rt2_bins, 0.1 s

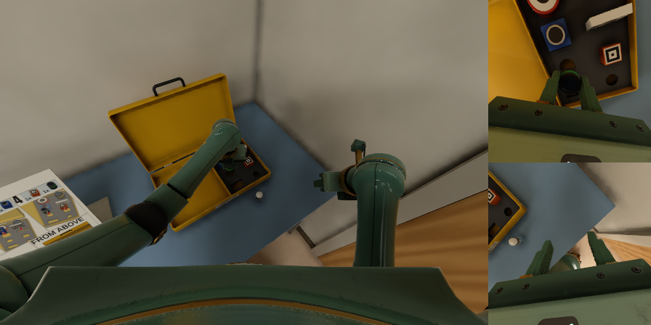R 364 -252 185, 41 0 -91, 1 -100 1, 59. L 491 55 89, 15 2 -99, 4 -100 -1, 33. Base. Head 0 56. Camera 110 0 676, 56 0 -83, 0 -100 0

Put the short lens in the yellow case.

0 128 128 128 128 128 128 118 129 129 120 128 128 129 202 128 128 128 128 128
